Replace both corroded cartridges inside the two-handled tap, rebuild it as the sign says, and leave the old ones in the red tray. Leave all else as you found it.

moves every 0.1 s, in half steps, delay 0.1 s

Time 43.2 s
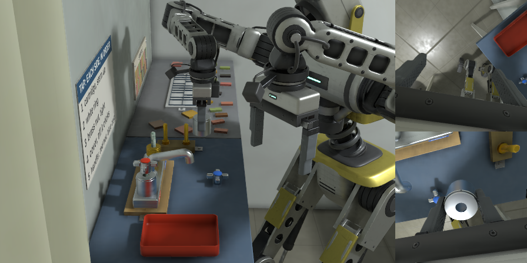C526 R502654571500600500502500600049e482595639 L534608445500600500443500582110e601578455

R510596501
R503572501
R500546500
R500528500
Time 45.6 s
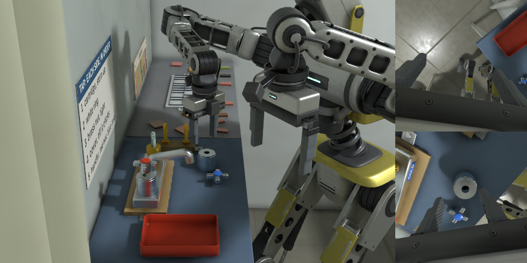C526 R502661570500600500581500559059e481597639 L534608445500600500443500582110e601578455

R469474495498604501500e506486503
R466478494500604500500
R464482493500604500500
R463484491500604500500
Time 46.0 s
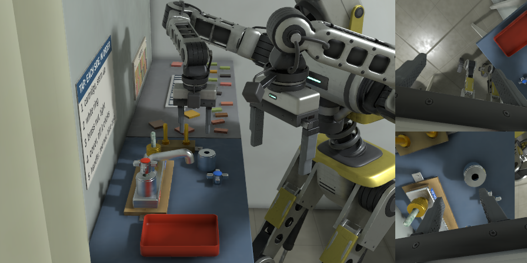C526 R495655570500600500599500484059e482594640 L534608445500600500443500582110e601578455

R463488491500604500500e502486496
R461492492501604502500
R461494492501604502500
R461494492498604501500
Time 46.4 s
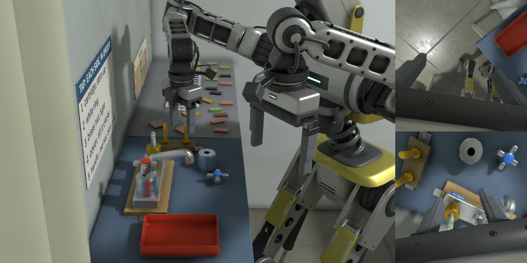C526 R487652568500600500557500418059e482592639 L534608445500600500443500582110e601578455

R461496492498604501500
R459498493500606500500e499490491
R459502493500604500500e500486488
R460504491501604502500
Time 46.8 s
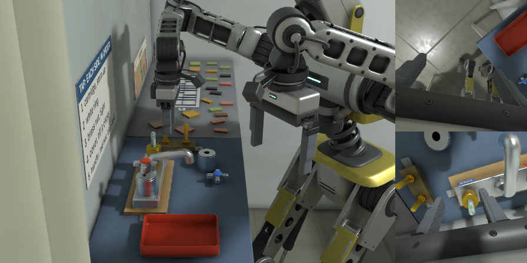C526 R478651566501600500481500402059e482591638 L534608445500600500443500582110e601578455

R463506491501604502500
R469516495500604500500
R476530495498598501500
R487564498498560501500e492514491
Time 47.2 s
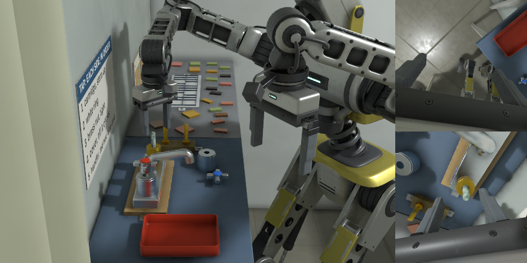C526 R470653565501600500417501444059e481590635 L534608445500600500443500582110e601578455

R496588500500520500500
R500568500
R500532500500500500460
R500508500498500501460
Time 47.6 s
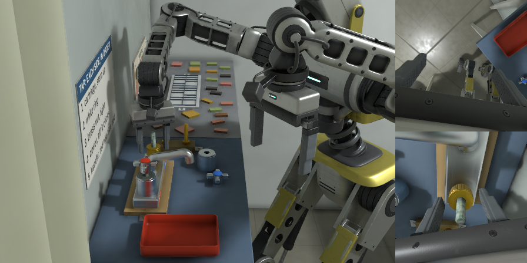C526 R468668564500600500405501469059e479594633 L534608445500600500443500582110e601578455

R500500500498500501460
hold
hold
hold
R500500500500454500500
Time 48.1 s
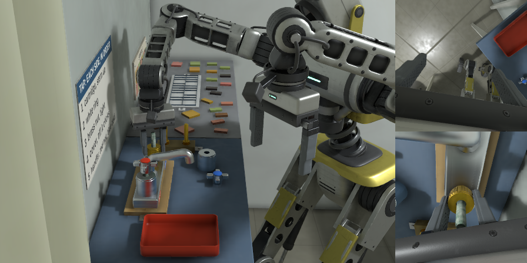C526 R468669564501600500405501469038e479595633 L534608445500600500443500582110e601578455

R500500500500410500500
R500500500500396500500e500502500
R500500500500394500500
R500500500500394500500
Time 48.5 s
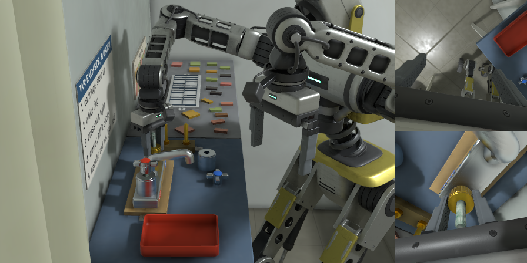C526 R468669564500600500442500419038e479596633 L534608445500600500443500582110e601578455

R500500500500394500500
R500500500500394500500e500500500
R500500500500394500500
R500500500500394500500
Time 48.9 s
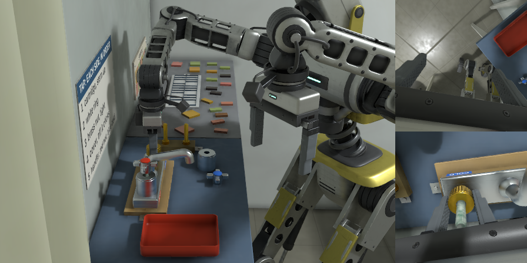C526 R468669564500600500518500402038e479597633 L534608445500600500443500582110e601578455

R500500500500394500500
R500500500500394500500
R500500500500394500500e500500500
R500500500500394500500
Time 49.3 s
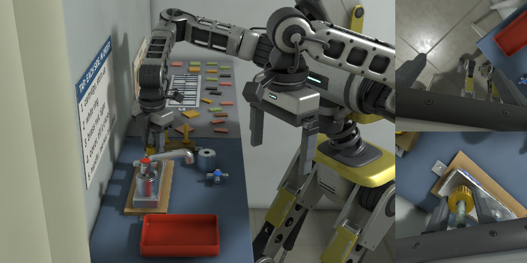C526 R468669564500600500583500445038e479598634 L534608445500600500443500582110e601578455

R500500500500394500500
R500500500500394500500
R500500500500394500500e500500500
R500500500500394500500
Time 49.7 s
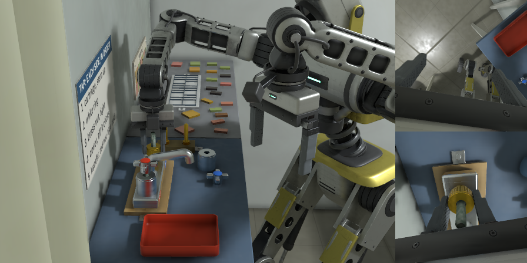C526 R468669564500600500598500522038e479599634 L534608445500600500443500582110e601578455

R500500500501392502500
R500500500501392502500
R500500500501394502500
R500500500501394502500e500498496
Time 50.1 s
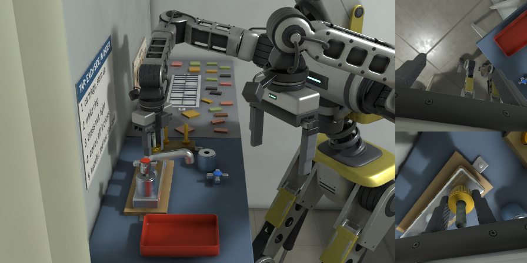C526 R468669564500600500551500586038e479600634 L534608445500600500443500582110e601578455

R500500500501394502500
R500500500501394502500
R500500500501394502500
R500500500501394502500
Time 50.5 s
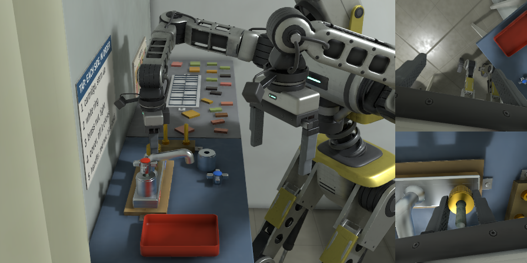C526 R468669564500600499474501597038e479600635 L534608445500600500443500582110e601578455

R500500500501394502500e500498500
R500500500501394502500
R500500500501402502511
R500500500501438502500
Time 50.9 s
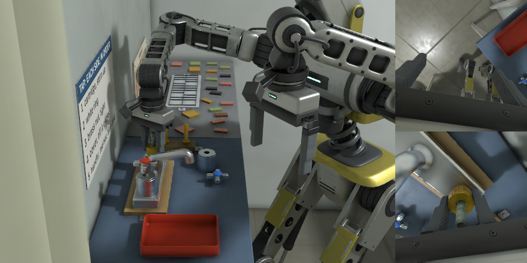C526 R468669564500600499413501549038e479601635 L534608445500600500443500582110e601578455

hold
hold
R500500500500508500500
R500500500500546500500
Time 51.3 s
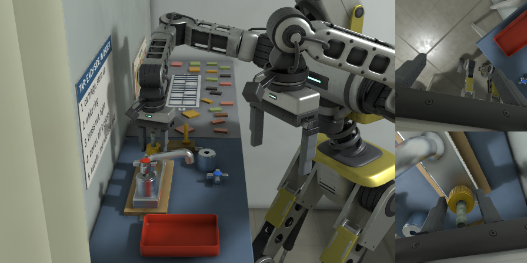C526 R468669564500600500406500533049e479602635 L534608445500600500443500582110e601578455

R500500500500588500500e501492497
R500500500500606500500
R499500498500608500500
R500500500500610500500
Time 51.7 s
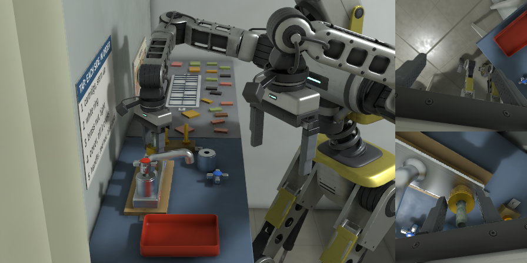C526 R468668564500600500444500583049e479601634 L534608445500600500443500582110e601578455

R500500500500610500500e501492502
R500500500498610501500
R498500501500610500500
R498500501500610500500
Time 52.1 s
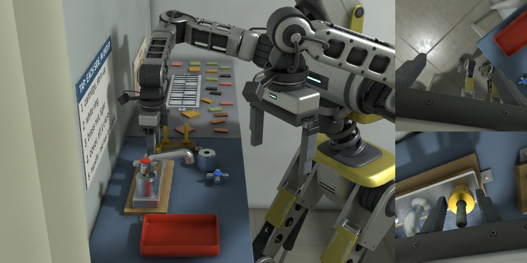C526 R468669564500600500524500597049e479600634 L534608445500600500443500582110e601578455

R500500500500610500500e501492497
R502500499500610500500
R500498500498610501500
R500500500498610501500
